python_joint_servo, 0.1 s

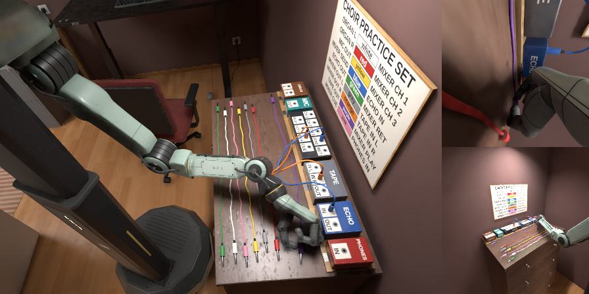R joints 86 30 72 -44 -53 -17, -30 -740 7, -80 -20 -56, 22 -98 3, 6, tips 22 39 128, 23 75 132, 8 52 89, -13 49 80. Torso joints 682. Base. Camera -319 -712 797, 57 32 -76, 36 -92 -12
arm.servo_j([1.506, 0.529, 1.248, -0.775, -0.922, -0.299])
arm.gripper.move(0.006)
arm.move_thumb(0.022, 0.039, 0.128)
arm.move_index(0.023, 0.075, 0.132)
arm.move_middle(0.008, 0.052, 0.089)
arm.move_ring(-0.013, 0.049, 0.080)
torso.move(0.682)
base.move(0.000, 0.000, 0.000)

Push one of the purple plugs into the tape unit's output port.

arm.servo_j([1.499, 0.545, 1.221, -0.789, -0.929, -0.286])
arm.gripper.move(0.002)
arm.move_thumb(0.022, 0.042, 0.128)
arm.move_index(0.024, 0.071, 0.131)
